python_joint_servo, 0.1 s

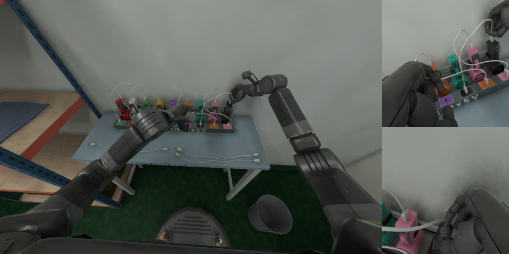R joints 56 28 -31 76 54 -69 31, 644 -172 162, 2 47 -88, 100 0 2, 0, tips 18 39 105, 19 57 107, 6 44 74, -10 40 66, -21 39 59. L joints 41 23 -41 130 18 -91 62, 450 35 189, 23 -37 -90, -97 0 -24, 12, tips 18 -28 107, 18 -66 108, 7 -43 75, -10 -40 66, -21 -39 59. Torso joints 293. Base. Camera 89 4 580, 65 4 -76, 5 -100 0
right.servo_j([0.982, 0.485, -0.541, 1.331, 0.937, -1.202, 0.541])
right.gripper.move(0.000)
right.move_thumb(0.018, 0.039, 0.105)
right.move_index(0.019, 0.057, 0.107)
right.move_middle(0.006, 0.044, 0.074)
right.move_ring(-0.010, 0.040, 0.066)
right.move_little(-0.021, 0.039, 0.059)
left.servo_j([0.708, 0.396, -0.717, 2.263, 0.317, -1.586, 1.085])
left.gripper.move(0.012)
left.move_thumb(0.018, -0.028, 0.107)
left.move_index(0.018, -0.066, 0.108)
left.move_middle(0.007, -0.043, 0.075)
left.move_ring(-0.010, -0.040, 0.066)
left.move_little(-0.021, -0.039, 0.059)
torso.move(0.293)
base.move(0.000, 0.000, 0.000)

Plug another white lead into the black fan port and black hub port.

right.servo_j([0.971, 0.482, -0.546, 1.321, 0.934, -1.196, 0.536])
right.move_thumb(0.017, 0.041, 0.104)
right.move_index(0.019, 0.054, 0.106)
right.move_middle(0.006, 0.044, 0.072)
right.move_ring(-0.010, 0.040, 0.064)
right.move_little(-0.021, 0.039, 0.057)
left.servo_j([0.711, 0.395, -0.717, 2.261, 0.318, -1.587, 1.085])
left.move_middle(0.006, -0.043, 0.075)
left.move_ring(-0.010, -0.040, 0.065)
